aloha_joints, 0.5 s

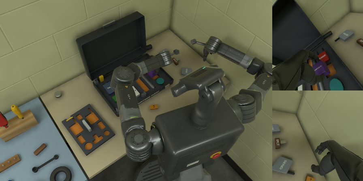R joints 58 62 -58 104 40 -87 76, 502 -400 143, -1 0 -100, 77 -64 0, 44, tips 15 17 124, 24 76 125, 7 76 125, -10 40 66, -21 39 59. L joints 87 -4 -106 67 55 -76 97, 554 -79 94, -1 1 -100, -96 -27 0, 43, tips 15 -16 125, 24 -74 126, 7 -74 125, -10 -43 56, -22 -42 51. Torso joints 354. Base. Camera -319 355 1268, 53 -20 -82, -35 -94 0
[1.516, -0.077, -1.841, 1.165, 0.954, -1.329, 1.692, 0.44, 0.015, -0.016, 0.125, 0.024, -0.074, 0.126, 0.007, -0.074, 0.125, -0.010, -0.043, 0.056, -0.022, -0.042, 0.051, 1.007, 1.087, -1.010, 1.815, 0.704, -1.523, 1.321, 0.46, 0.015, 0.017, 0.124, 0.024, 0.076, 0.125, 0.007, 0.076, 0.125, -0.010, 0.040, 0.066, -0.021, 0.039, 0.059, 0.354, 0.000, 0.000, 0.000]

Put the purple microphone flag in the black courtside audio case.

[1.450, -0.123, -1.787, 1.091, 0.887, -1.339, 1.660, 0.29, 0.016, -0.037, 0.121, 0.023, -0.063, 0.124, 0.006, -0.063, 0.122, -0.010, -0.043, 0.056, -0.022, -0.042, 0.051, 1.007, 1.086, -1.010, 1.815, 0.704, -1.523, 1.321, 0.45, 0.015, 0.017, 0.125, 0.024, 0.076, 0.125, 0.007, 0.077, 0.125, -0.010, 0.040, 0.065, -0.021, 0.039, 0.059, 0.355, 0.000, 0.000, 0.000]
